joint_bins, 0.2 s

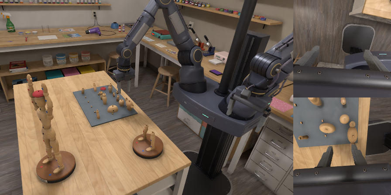R joints 2 28 -20 110 -15 39 -93, 410 -333 155, 0 1 -100, -100 9 0, 45. L joints 1 -14 0 137 -23 59 13, 240 255 265, 0 0 -100, 0 -100 0, 110. Torso joints 592. Base. Camera 923 499 707, -54 -66 -52, -80 60 7

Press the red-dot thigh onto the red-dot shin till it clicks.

154 126 131 118 132 131 101 104 128 128 128 128 128 128 128 255 128 128 128 128
